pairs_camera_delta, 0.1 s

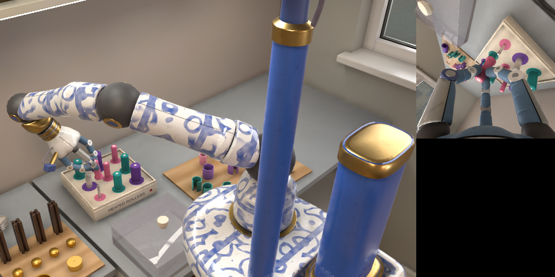R -325 75 1305, 53 60 60, -63 -19 75, 11, tips 0 -17 146, 7 4 143, -13 8 145. Base. Camera 1750, 2 -83 -56

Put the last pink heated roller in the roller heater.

position x=+0 y=+3 z=+3 rotation rx=-0.4 ry=-0.5 rz=+0.7 grip=-11 thumb thumb_x=+0 thumb_y=+15 thumb_z=-8 index index_x=-4 index_y=-2 index_z=-2 middle middle_x=+12 middle_y=-18 middle_z=-11 | base forward=+0 left=+0 turn_left=+0.0
